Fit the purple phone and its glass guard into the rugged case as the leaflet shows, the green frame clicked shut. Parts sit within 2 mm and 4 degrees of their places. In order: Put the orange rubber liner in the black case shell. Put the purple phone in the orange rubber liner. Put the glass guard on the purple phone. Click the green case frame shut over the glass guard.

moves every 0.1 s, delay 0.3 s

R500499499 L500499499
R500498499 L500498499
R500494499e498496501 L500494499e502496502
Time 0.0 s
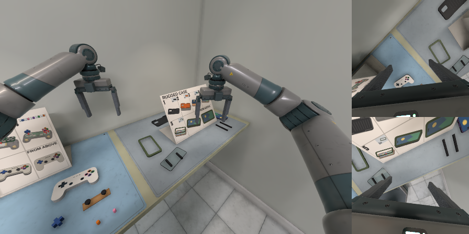C530 R544581378500600500599500512128e608550334 L412572378500600500599500512128e378540308 E493530

R500489499e498491501 L500489499e502490502
R500483499e499484501 L500482498e502484502
R500478498e499479501 L500477498e502479502
R500472498e498474501 L500472498e502473502
R500466499e498470501 L501467499e503469502
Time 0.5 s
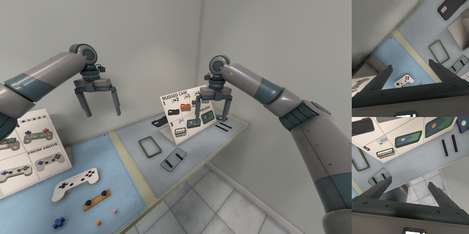C530 R544581378500600500599500512128e608550334 L412572378500600500599500512128e378541308 E493530

R500462499e497467501 L501462499e505466502
R500466499e497469501 L501465499e504469503
R500468499e497471501 L500467499e504471502
R501472499e498474501 L500472499e503474502
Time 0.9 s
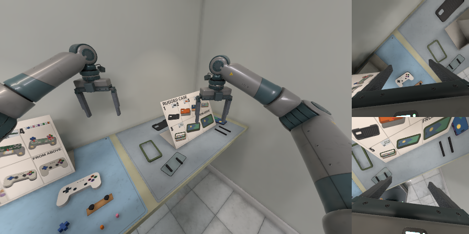C530 R544581378500600500599500512128e608551334 L412572378500600500599500512128e378541308 E493530

R500473499e498475501 L500474499e502475502
R500471499e498473501 L500472498e502473502
R500471498e498473501 L500472498e502473502
R500470498e498472501 L500470498e503472502
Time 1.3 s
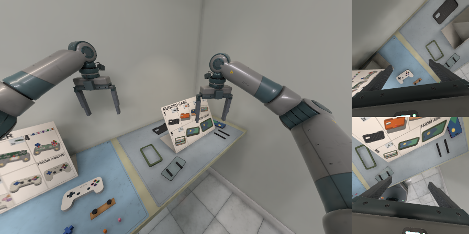C530 R544580378500600499599500512128e608550334 L412570378500600500599500512128e378540308 E493530

R500473498e498475501 L500473499e503475502
R500473499e498475501 L500472499e503475502
R500474499e498475501 L500474499e503475502
R500475499e498477501 L500476499e502477502
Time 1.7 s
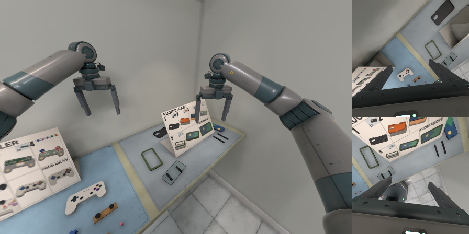C530 R544580378500600500599500512128e608549334 L412570378500600500599500512128e378539308 E493530

R500473499e498475501 L500473498e503475502
R501475499e498477501 L500475498e502477502
R500474499e498476501 L501474498e503475502
R500476499e498478501 L501476499e503477502
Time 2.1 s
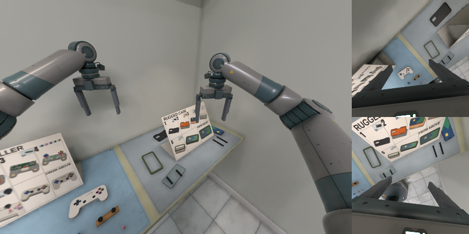C530 R544579378500600500599500512128e608549334 L412570378500600500599500512128e378540308 E493530

R500475499e498477501 L500475499e503477502
R500476499e498477501 L500475499e503477502
R500475498e498477501 L500475498e503477502
R500476498e498479501 L500477498e503478502
